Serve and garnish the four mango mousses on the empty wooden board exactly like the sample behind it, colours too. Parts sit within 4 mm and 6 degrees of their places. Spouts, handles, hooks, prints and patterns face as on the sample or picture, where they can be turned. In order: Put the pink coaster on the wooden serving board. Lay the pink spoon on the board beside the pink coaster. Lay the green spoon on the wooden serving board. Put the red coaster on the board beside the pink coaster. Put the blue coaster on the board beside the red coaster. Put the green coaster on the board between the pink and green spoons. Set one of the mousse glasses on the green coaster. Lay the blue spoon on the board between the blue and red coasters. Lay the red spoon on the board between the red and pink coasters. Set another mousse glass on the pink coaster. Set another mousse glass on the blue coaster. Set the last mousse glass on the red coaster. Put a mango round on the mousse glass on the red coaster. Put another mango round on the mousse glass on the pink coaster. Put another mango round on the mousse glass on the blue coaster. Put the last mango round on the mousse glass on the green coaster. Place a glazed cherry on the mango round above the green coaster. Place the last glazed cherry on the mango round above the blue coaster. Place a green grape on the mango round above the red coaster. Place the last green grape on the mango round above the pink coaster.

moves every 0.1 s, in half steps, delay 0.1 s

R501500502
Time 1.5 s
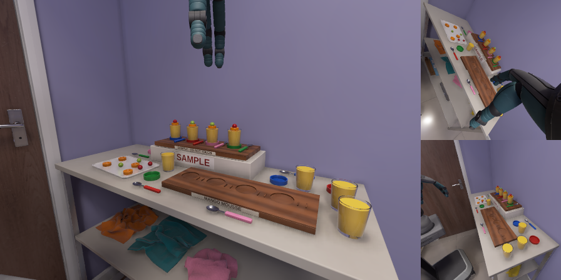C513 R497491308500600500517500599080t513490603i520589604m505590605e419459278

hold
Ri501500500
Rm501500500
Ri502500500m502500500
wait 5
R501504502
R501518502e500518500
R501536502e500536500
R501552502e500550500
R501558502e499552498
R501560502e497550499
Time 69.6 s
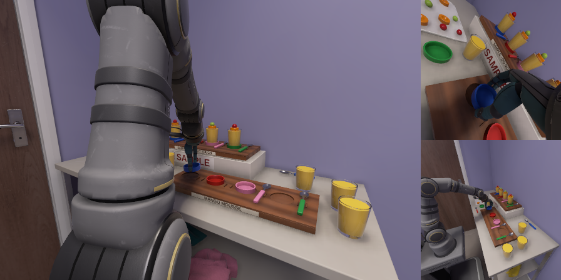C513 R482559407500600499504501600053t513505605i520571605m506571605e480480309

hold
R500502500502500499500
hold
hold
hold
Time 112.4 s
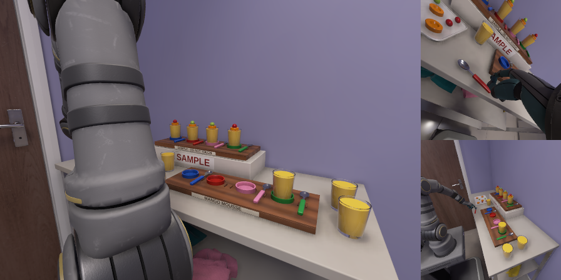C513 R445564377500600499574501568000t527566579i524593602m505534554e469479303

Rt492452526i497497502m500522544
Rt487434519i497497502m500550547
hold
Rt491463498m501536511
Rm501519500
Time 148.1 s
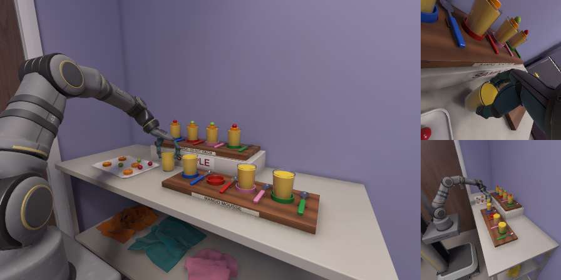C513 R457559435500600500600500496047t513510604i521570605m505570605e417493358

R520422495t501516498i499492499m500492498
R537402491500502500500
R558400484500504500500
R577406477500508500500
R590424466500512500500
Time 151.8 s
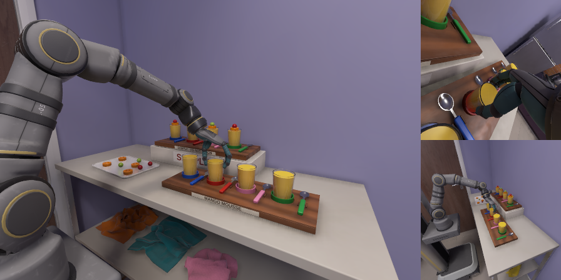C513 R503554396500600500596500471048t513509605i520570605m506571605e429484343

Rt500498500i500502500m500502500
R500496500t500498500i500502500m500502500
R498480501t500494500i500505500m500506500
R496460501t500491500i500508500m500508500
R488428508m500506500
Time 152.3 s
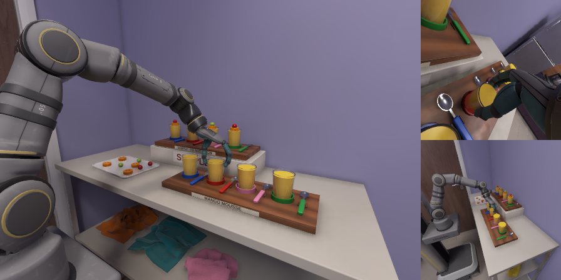C513 R503552396500600500596500471057t513505605i520574605m506575605e429484343

R472406516500498500500t499496500
R444408533500490500500
R417430548500480500500
R401466561500470500500
R391498564500462500500
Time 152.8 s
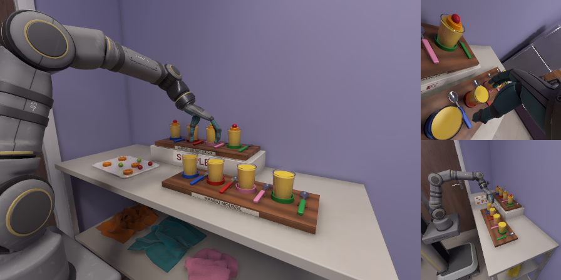C513 R491534403500600500598500478068t513499605i520580605m506579605e426482339

R389522565500458500500
R391534564501454502500
R395540563501454502500
R399540561501454502500
R400540559500454500500
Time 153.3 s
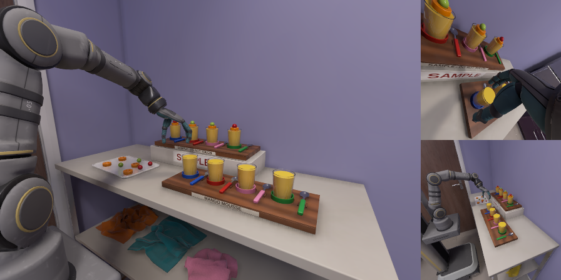C513 R467540417500600500599500512068t513499605i520580605m506579605e422481336

R400538559500454500500
R398540559501454502500
R397540562501454502500
R395544563501454502500
R395548563500458500500
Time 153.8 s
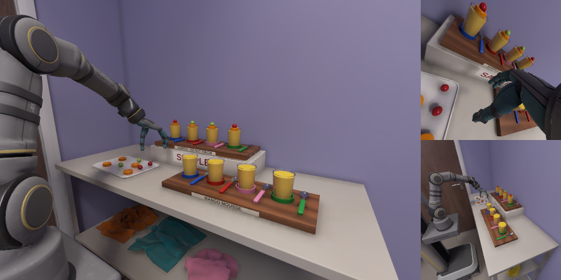C513 R444549431500600500589500546068t513499605i520580605m506579605e418482340

R398554559501462502500
R407556554501468502500
R432554541501478502500
R458546525500488500500
R481528511
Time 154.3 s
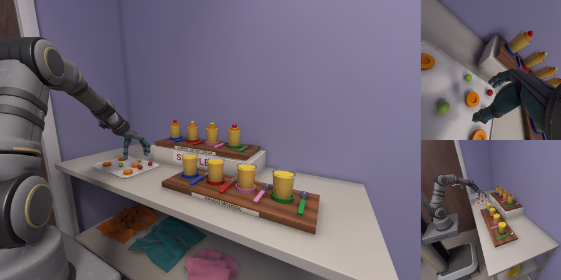C513 R423561443500600499574501567068t513499605i520580605m506579605e413487349

hold
R502502499
hold
hold
hold
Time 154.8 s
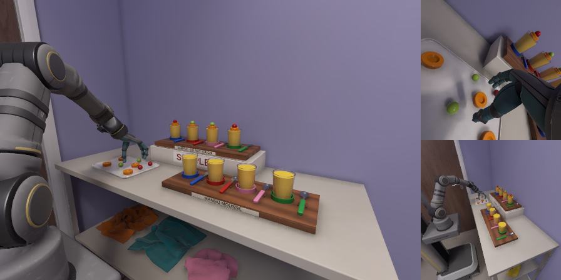C513 R421564444500600499574500568068t513499605i520580605m506579605e412489351

R502506499503498501500t500501500i500497500m500497500
R502512499t500507500i500492500m500492500
R504520499t500511500i500489500m500489500
R504524499t500510500i500495500m500495500
R504522499t500503500i500495500m500495500
R502516499t500503500
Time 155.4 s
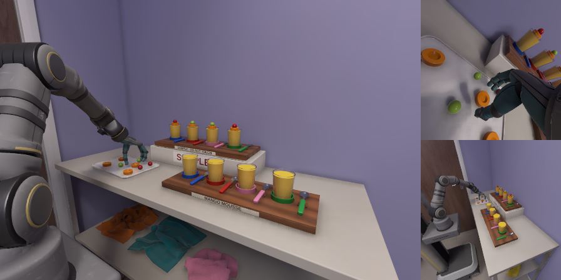C513 R422567444500600500573500568050t513508605i520570605m506570605e412489352

Rt500501500i499498500
Rt500510499i499495500m500495499
R502500499t500501500i499500500m500499500
Rm500501500
Ri500502500
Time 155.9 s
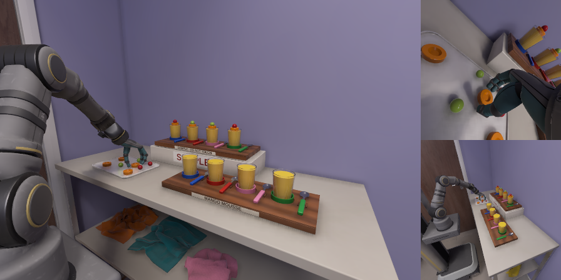C513 R422569444500600500573500568039t513514605i520566605m506566605e412489352

Rt500503500i501497500m500497500
Ri501495500m500495500
Rt500505500
Rt500505500i500495500m500495500
Rt500505500i500494500m500495500
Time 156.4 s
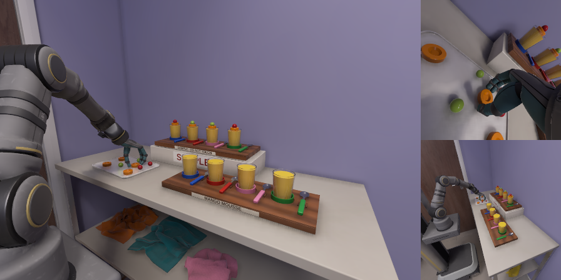C513 R422569444500600500573500568035t513515605i520563605m506563605e412489353

Rt500505500m500495500
Rt500502500i500494500m500495500
R502498499t500503499i499498499m500499499
R502492499t500508498i499497499m500498499
R503474497i499499499
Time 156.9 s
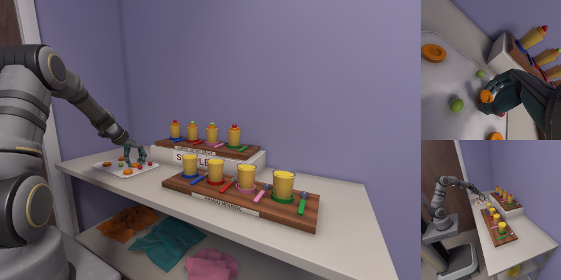C513 R422569444500600500573500568029t513517605i520558605m506559605e412489353

R509450495i500497500m500497500
R524424485500504500500m500497499
R544408476500510500500t501506499i500496499m500496499
R567410461500520500500
R584424451500528500500
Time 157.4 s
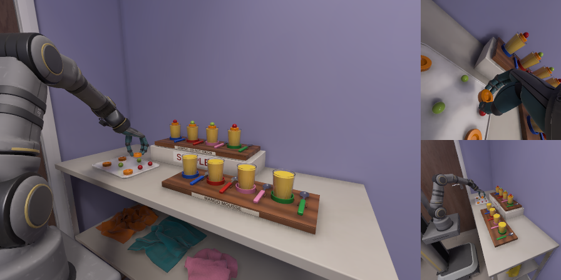C513 R426555441500600501575500566027t512519604i520558605m506559605e414486347

R598444442498536501500
R603460438498540501500
R606474439497542499500
R604482440499542498500
R602486441499544498500
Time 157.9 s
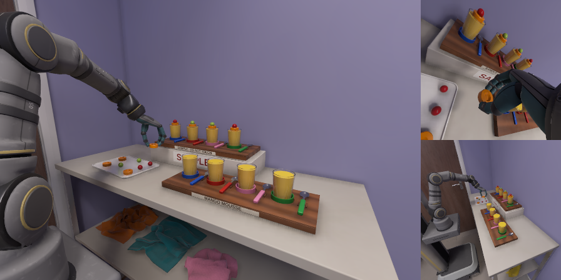C513 R448545428500600500591500542026t513519604i520558605m506559605e419482338

R600486441500544500500
R600486441500544500500
R601486443500544500500
R603486442500544500500
R604488440498544501500
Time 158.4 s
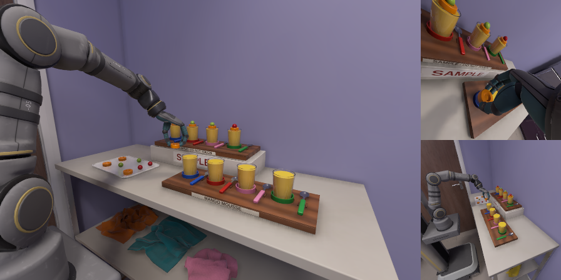C513 R471542415500600501600500508026t513519604i520558605m506559605e422481335

R607488437500542500500
R609492436499540498500
R608500439499536498500
R600508441497530499500
R576518456500520500500
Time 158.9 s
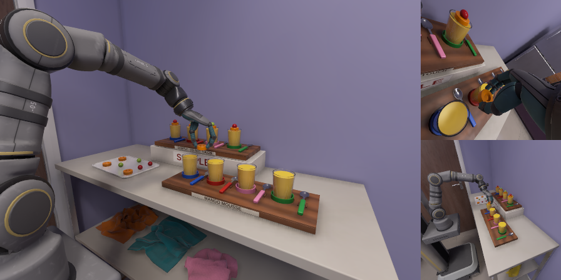C513 R494540401500600500597500477026t513519604i520558605m506559605e426482338

R549522472500510500500
R523518488
R509510495
hold
hold
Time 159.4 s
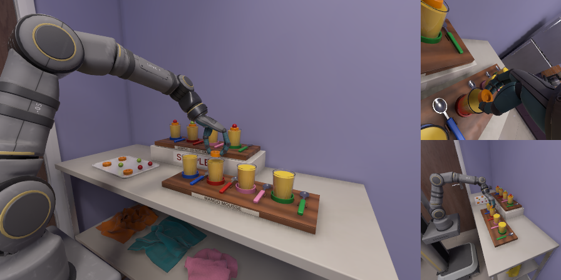C513 R503544396500600500596500471026t513519604i520558605m506559605e429483340

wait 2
R501504502
R501510504500502500500
R501518504
R501520502
R500518500
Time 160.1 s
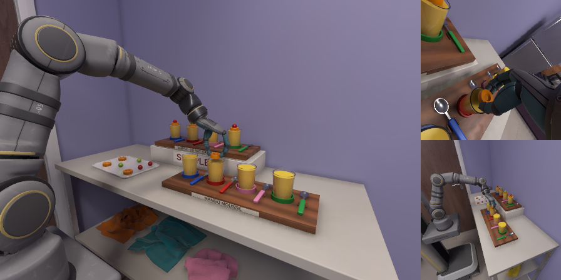C513 R503546396500600500595500470026t513519604i520558605m506559605e429484341

R500514500
hold
hold
hold
Rt501504499i500498500
R502498499502500499500t500501500i500499500m500499500
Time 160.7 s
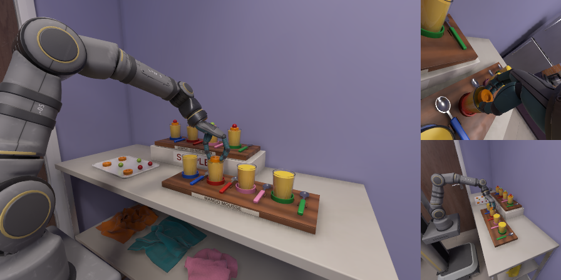C513 R503548396500600500595500470026t513519604i520558605m506559605e429484342

Rt500499500i500501500m500501500
Rt500499500i500501500m500502500
R500500500t500498500i500502500m500502500
R500498500t500498500i500503500m500503500
R496486501t500494500i500506500m500506500
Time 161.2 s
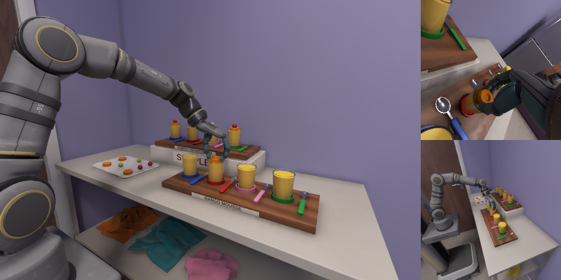C513 R503548396500600501595500470030t513517604i520560605m506561605e429484342

R487470505t500492500i500509500m500509500
R457458515500496500500i500508500
R426458526500490500500t500495500
R398470536500484500500
R386486538498482501500
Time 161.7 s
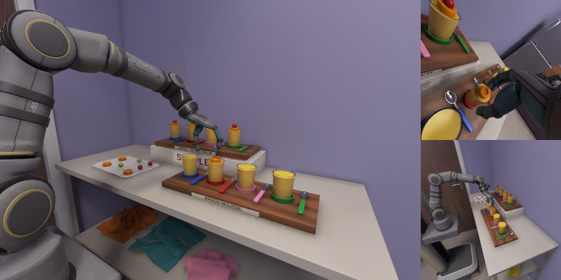C513 R494541399501600501596500474047t513509604i521569605m506570605e427482339

R381500540498478501500
R379508543500476500500
R379512543501474502500
R379514543501474502500
R381516540499474503500
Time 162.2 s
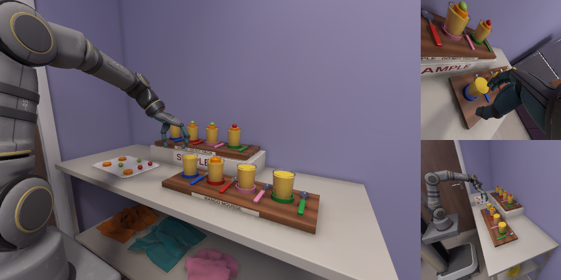C513 R467541409501600501600499491048t512509604i521570605m506570605e422480333

R381516540500474500500
R381518542500474500500
R383522541500474500500
R385534541501476502500
R391546539501478502500
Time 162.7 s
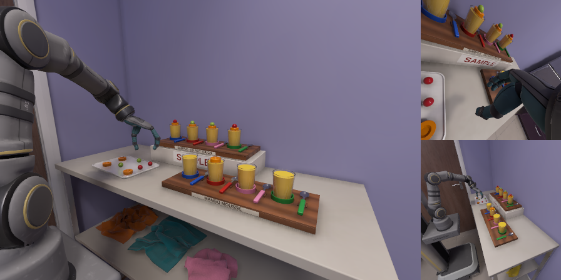C513 R440546418501600500599499512048t512509604i521570605m506570605e418481335

R406564533501482502500
R426576526500488500500e467520539
R455574516500492500500
R477558508
R494532502
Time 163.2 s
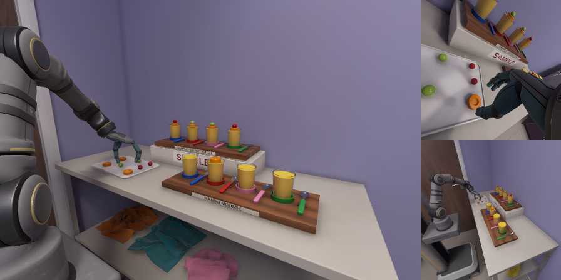C513 R422561424501600500597499522048t512509604i521570605m506570605e411485344

R500514500501500502500
hold
hold
hold
R504506499t500502500i499500500
R504514499498502501500t500506500i499497500m499498500
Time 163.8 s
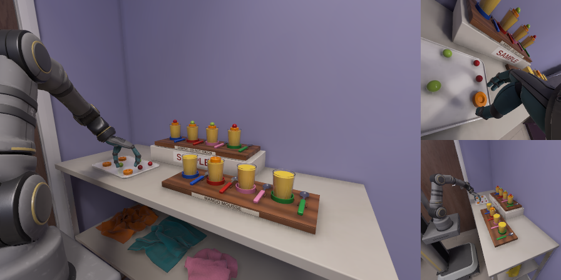C513 R421564425500600501597500523048t512509604i521570605m506570605e410485345

R504522499t500502500i500499500
R503524501i500499500m500498500
R502522499
R502516499
hold
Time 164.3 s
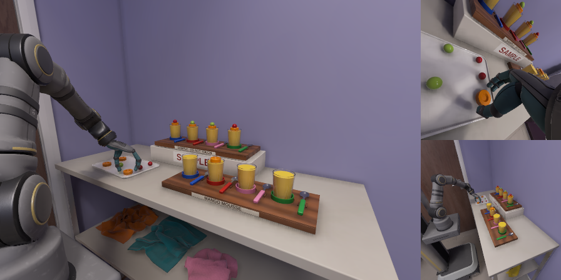C513 R421568425500600500598500522044t513511604i520568605m505568605e410486347

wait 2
Rt500503500i500497500m500497500
Rt500505500i500495500m500495500
Ri500495500m500495500
Rt500504500i500495500m500495500
Rt500504500i500495500m500495500
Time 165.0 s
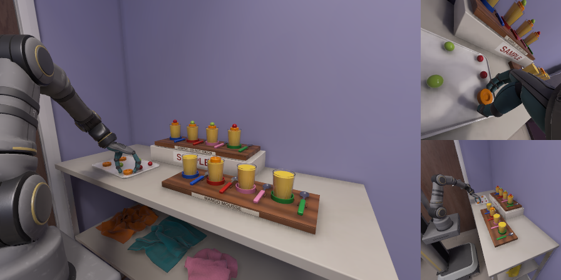C513 R421569424500600500598500522037t513515604i520564605m506564605e410487347

Rt500504500i500495500m500495500
Rt500504500i500495500m500495500
R504494499t500499500i500495500m500497500
R508476493t500502500i500499500
R519456481t501507499i500499500m500498499
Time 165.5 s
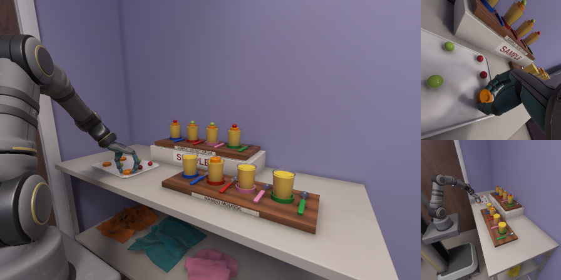C513 R421569424500600500598500522028t513517605i520558605m506559606e410487347

R538442457500506500500
R556438436500512500500t501509498i500497499m500497498
R574444421500516500500t500507499i499496499m500496499
R584454415500520500500
R593464414500522500500
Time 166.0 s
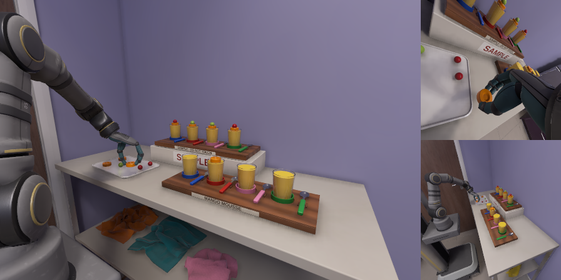C513 R430558414500600500599500516026t513519604i520558605m506558605e415481335

R596472417498526501500
R602476423498528501500
R606476428498528501500
R611476435500530500500
R613476441499530498500
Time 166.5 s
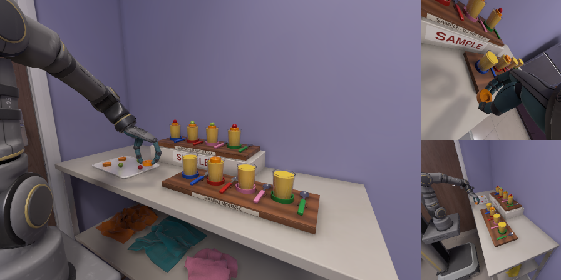C513 R452551396499600500600501497026t513519605i520558605m506558605e421478320

R615476448499532498500
R618476456499530498500
R623478463500530500500
R625478470500530500500
R625478477500530500500
